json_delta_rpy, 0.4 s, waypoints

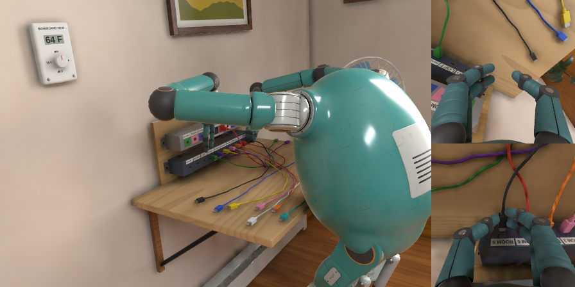R 638 -167 73, 11 10 -99, -36 93 5, 8, tips 0 -14 145, 12 10 146, -12 13 146. L 439 238 173, 10 7 -99, -72 70 -2, 29, tips 0 24 145, 12 -22 146, -12 -22 147. Base. Camera -639 984 553, 78 -57 -27, -61 -79 -9

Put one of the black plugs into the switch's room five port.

{"right": {"position": {"x": 11.4, "y": 2.9, "z": 0.2}, "rotation": {"roll": 0.0, "pitch": -0.1, "yaw": 0.0}, "grip": 0.00, "thumb": {"thumb_x": 0.0, "thumb_y": 14.3, "thumb_z": -6.5}, "index": {"index_x": 0.0, "index_y": -10.8, "index_z": -4.7}, "middle": {"middle_x": 0.0, "middle_y": -12.7, "middle_z": -4.7}}, "left": {"position": {"x": -0.1, "y": -0.2, "z": 0.1}, "thumb": {"thumb_x": 0.0, "thumb_y": 0.6, "thumb_z": 0.2}, "index": {"index_x": 0.0, "index_y": -1.0, "index_z": 0.1}, "middle": {"middle_x": 0.0, "middle_y": -0.5, "middle_z": 0.1}}}
